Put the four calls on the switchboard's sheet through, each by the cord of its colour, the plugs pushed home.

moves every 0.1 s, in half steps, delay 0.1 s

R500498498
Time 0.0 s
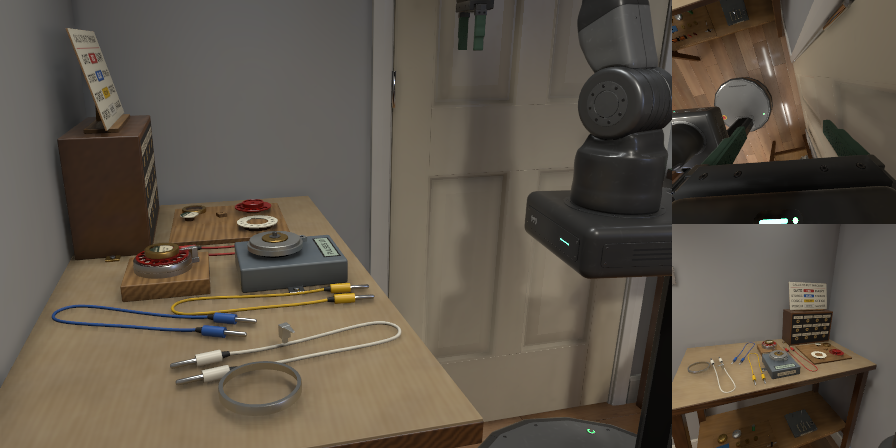C518 R578507600500600500493500600110e610421517

R490502476500502502500
R477508441501506506500
R466510412500510510500
R460510399500510512500
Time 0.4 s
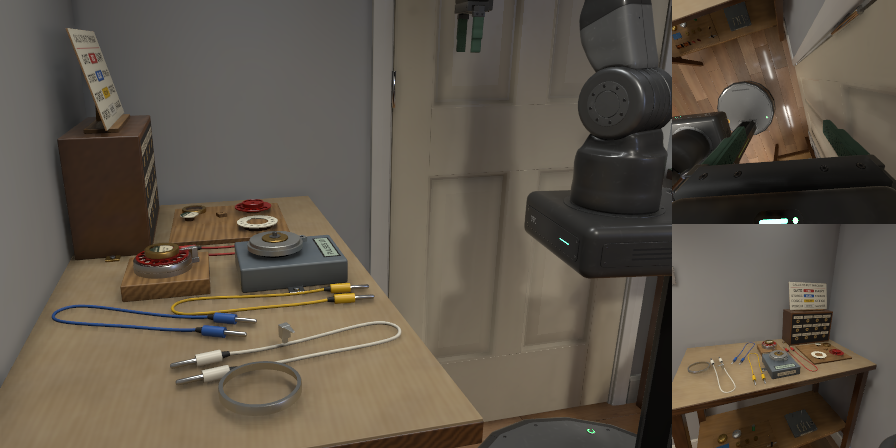C518 R575508592497600500496500600110e611420513

R459512396500512512500
R459512396500512512500
R457512396499510514500
R457512396499510514500
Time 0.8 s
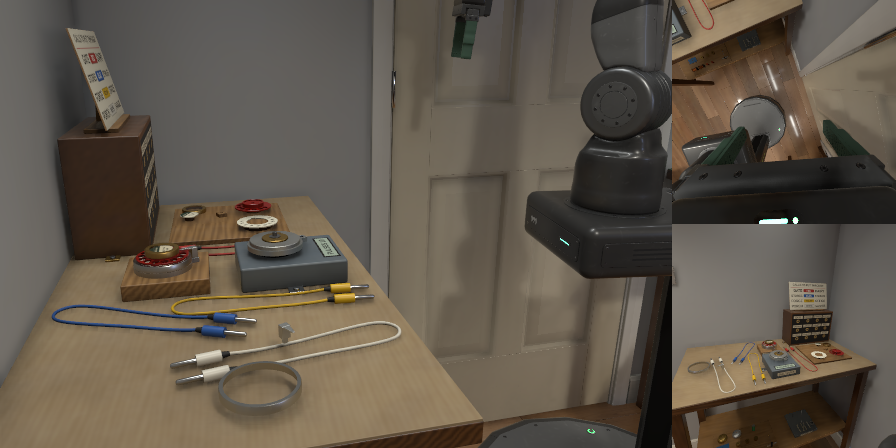C518 R566511570488599501505500600110e619419499

R457512396500512512500
R457514396502512513500
R457514396502512513500
R459512396499510514500
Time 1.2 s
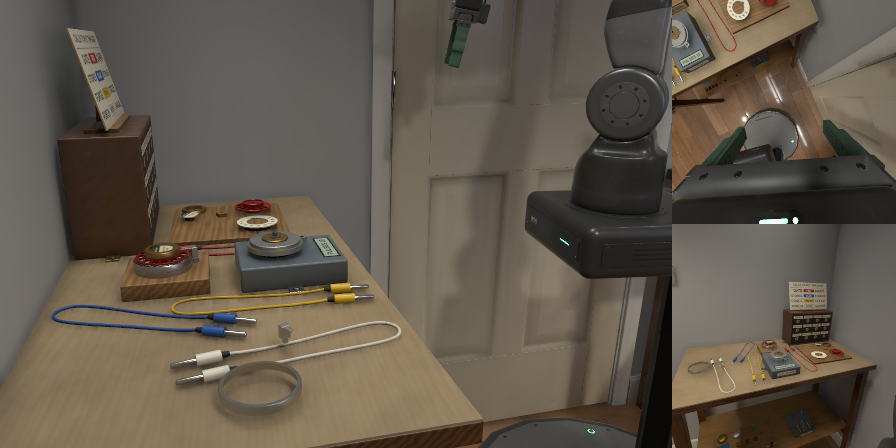C518 R557514547480598504514499599110e631419490

R456512398499510514500
R456512398502512513500
R454512398502512513500
R457512396502510513500
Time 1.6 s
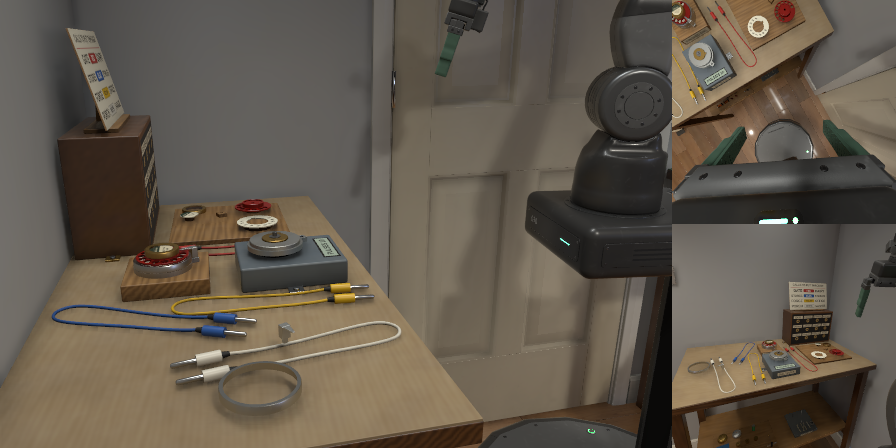C518 R548517526471595508523499597110e642421492

R457512396502510513500
R454512398502510513500
R454514398502510513500
R454514398504512513500
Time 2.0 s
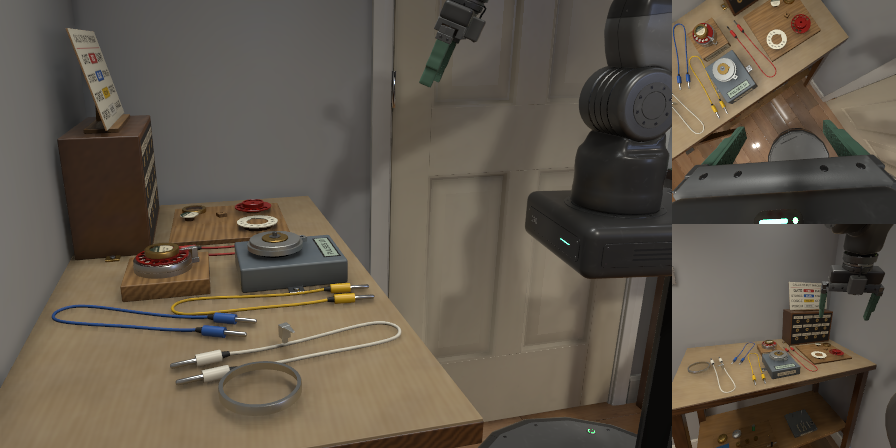C518 R539519504464592512530499595110e641420500

R455512396504512513500
R455512396504510513500
R454512398504510513500
R456512398504510513500
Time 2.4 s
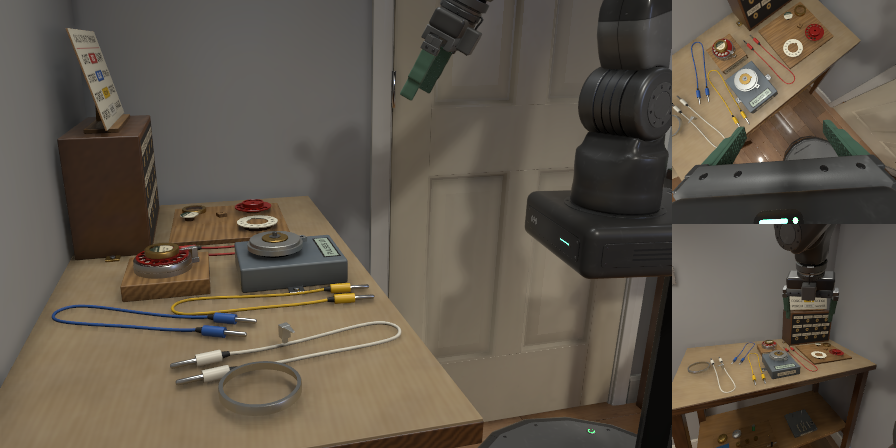C518 R529522482457588519539499592110e627419499

R461512407502510511500
R464510420502508509500
R476506445503506507500
R487502473
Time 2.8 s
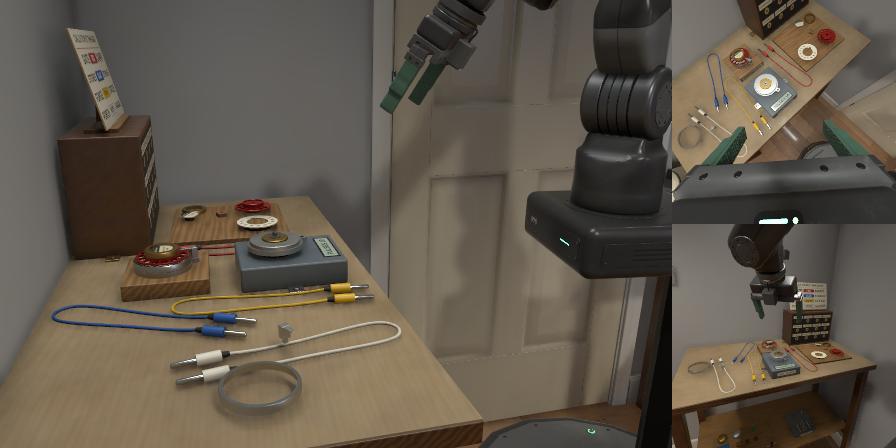C518 R522525463452584525545499589110e612419488

R495498493
hold
hold
hold
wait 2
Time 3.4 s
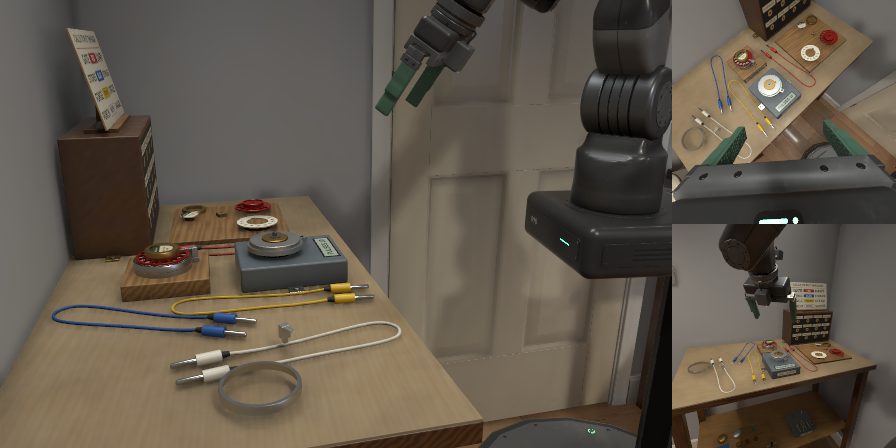C518 R521525461452584525546500589110e610420485

hold
hold
R502500502
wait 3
B505499500
B518496500
B533493500
B544491500
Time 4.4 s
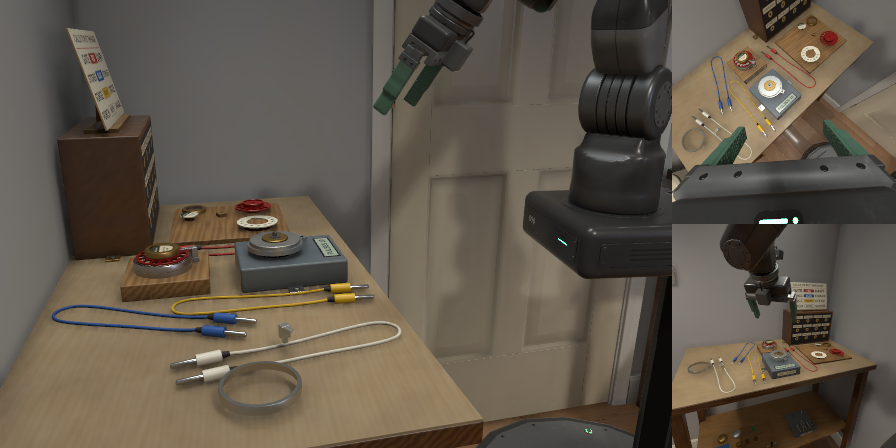C518 R517524462451584525546500589110e603420486

B547491499
B542492499
B529494500
B512497500
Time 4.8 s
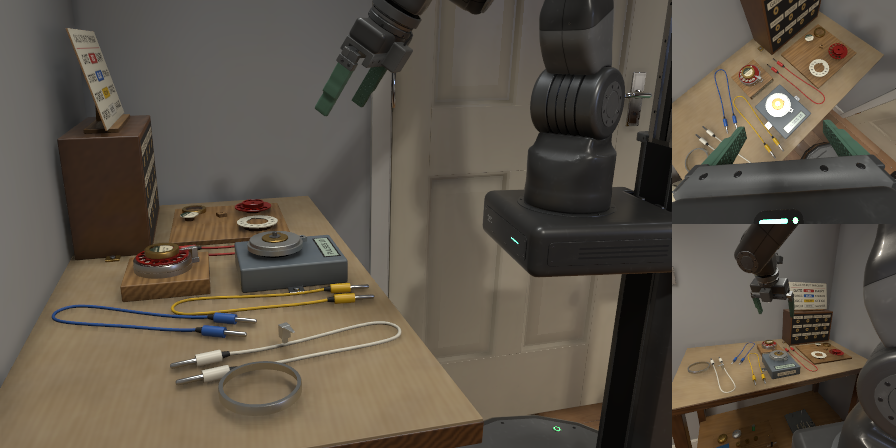C518 R498525465452584525546499589110e588420488

hold
hold
hold
hold
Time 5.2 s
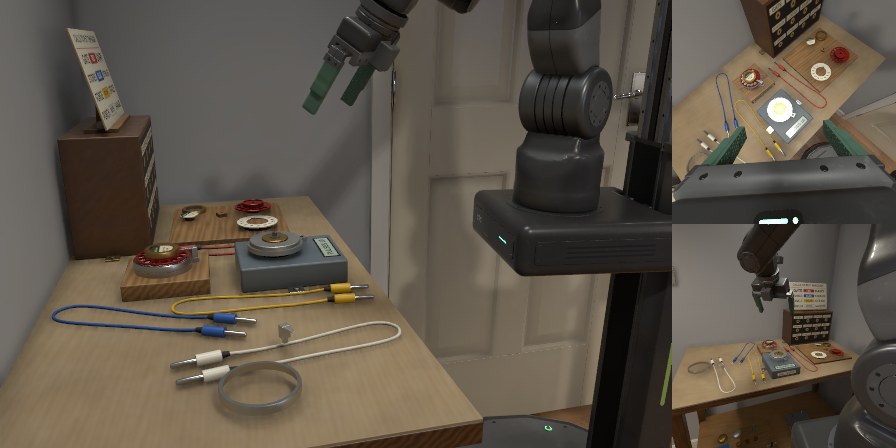C518 R496524465452584525546500589110e585420489

hold
hold
hold
R490516478498492500460
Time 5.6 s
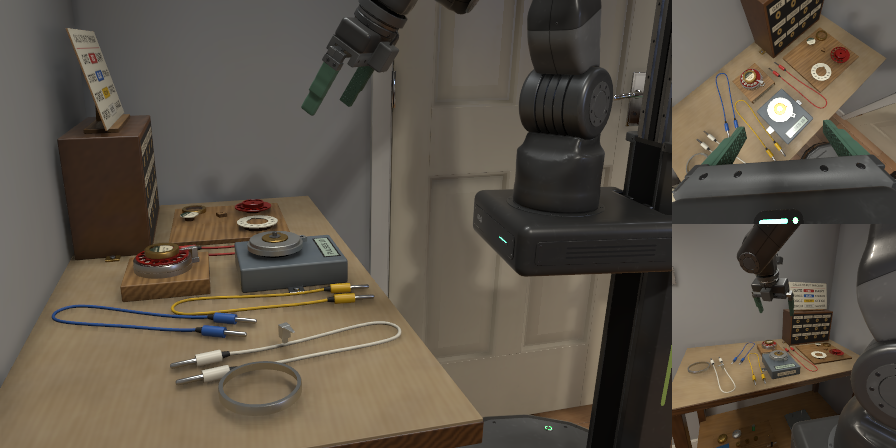C518 R495525465452584525546500589110e585420489

R477532451496482499460
R466546431496476497460
R464550422494472497500
R463554418494470497460
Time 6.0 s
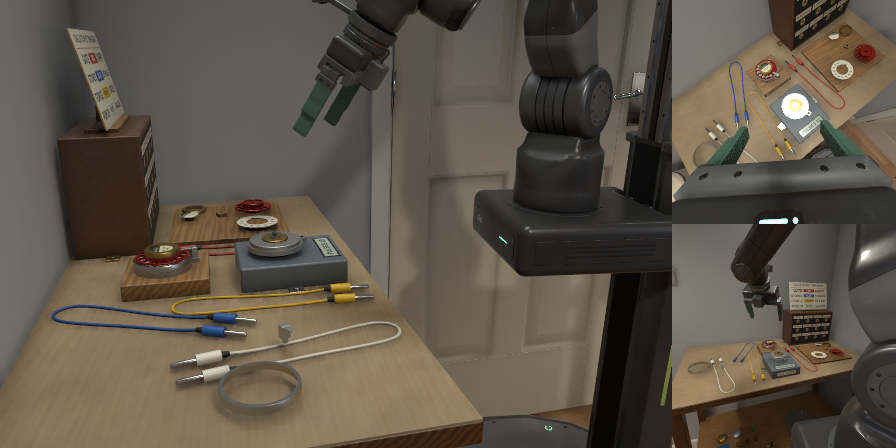C518 R490532454450585517534501594092e578422482

R463554418494468497460
R463554418495468495468
R463552418495470495500
R465552418494470497500
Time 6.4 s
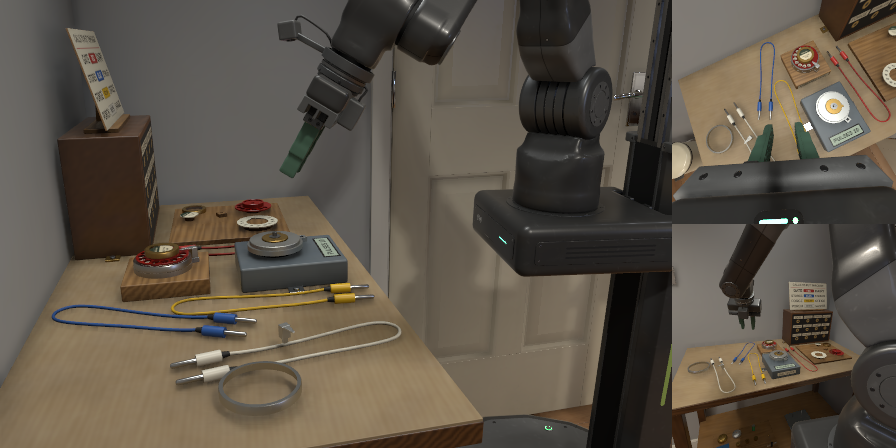C518 R482544436451587503511503599030e566427470

R465554418494470497500
R465552418495468495500
R464552420495468495500
R466554420495470495500
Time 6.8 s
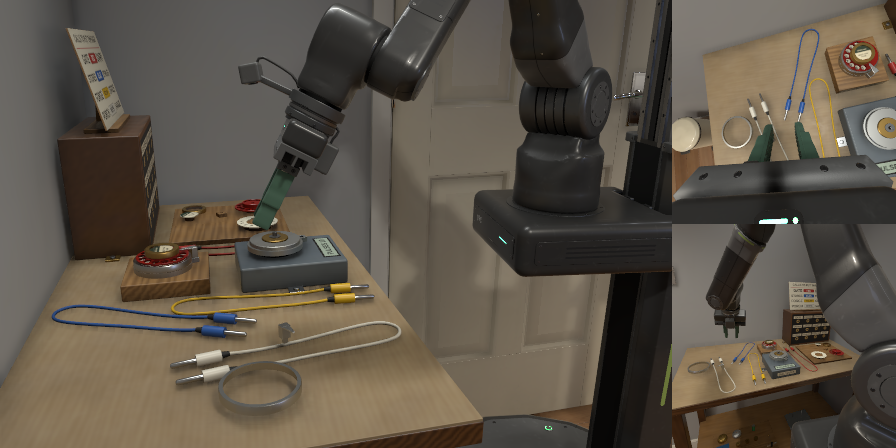C518 R474556417455589489489506599030e554436459

R468554423497472495500
R469554425497474495500
R472552432497476495500
R479540449498480498500
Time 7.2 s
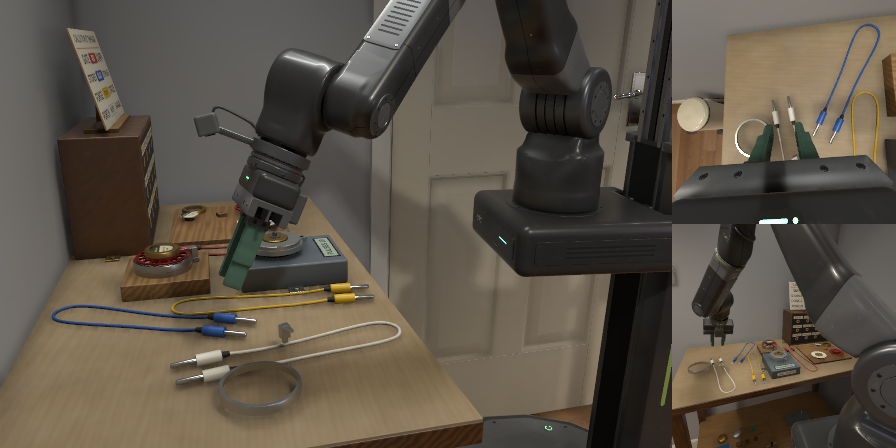C518 R466569401462590478469510595030e545448447

R486526467498486500500
R495512483
R499504494500498500500
hold
